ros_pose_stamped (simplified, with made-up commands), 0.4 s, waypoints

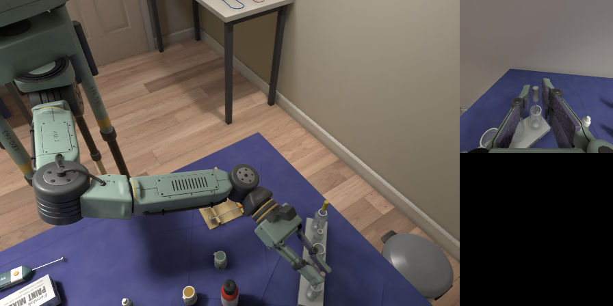R 979 127 135, 96 -9 -28, -9 -100 1, 20. Base. Camera 1027 -198 802, -45 50 -74, 74 68 0
pose: {position: {x: 0.9789, y: 0.1272, z: 0.1353}, orientation: {x: 0.798, y: -0.034, z: 0.601, w: 0.033}}
gripper: {position: 0.0199}
base: {forward: 0.0000, left: 0.0000, turn_left: 0.000}

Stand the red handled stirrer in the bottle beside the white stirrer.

pose: {position: {x: 0.9420, y: 0.1377, z: 0.1485}, orientation: {x: 0.831, y: 0.029, z: 0.554, w: 0.052}}
base: {forward: -0.0001, left: 0.0000, turn_left: 0.000}
